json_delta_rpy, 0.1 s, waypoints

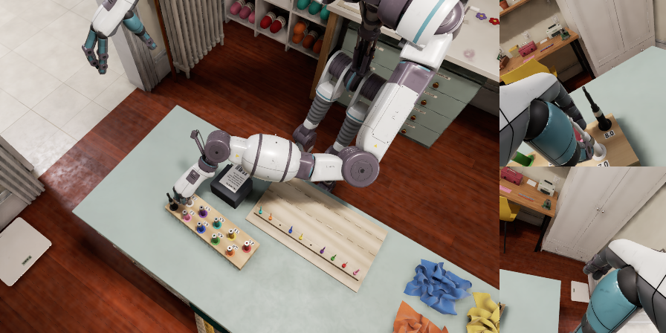R 750 -291 587, 0 0 -100, 98 -20 0, 119, tips 21 -13 152, 30 130 154, 6 130 155. L 805 -90 112, 8 -12 -99, -99 -11 -7, 10, tips 21 -37 153, 23 -80 155, 9 -55 84. Base. Camera 1027 415 1242, -35 -33 -87, -70 72 1

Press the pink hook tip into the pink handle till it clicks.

{"right": {"position": {"x": 0.5, "y": 0.0, "z": -0.8}, "thumb": {"thumb_x": -0.1, "thumb_y": 0.1, "thumb_z": 0.0}, "middle": {"middle_x": -0.1, "middle_y": 0.0, "middle_z": 0.0}}, "left": {"position": {"x": -0.3, "y": 1.9, "z": 0.7}, "rotation": {"roll": -0.1, "pitch": 0.8, "yaw": 0.0}, "grip": 0.10, "thumb": {"thumb_x": 0.1, "thumb_y": 0.8, "thumb_z": 0.1}, "index": {"index_x": -0.1, "index_y": -0.4, "index_z": 0.0}, "middle": {"middle_x": -0.5, "middle_y": 0.3, "middle_z": 7.4}}}
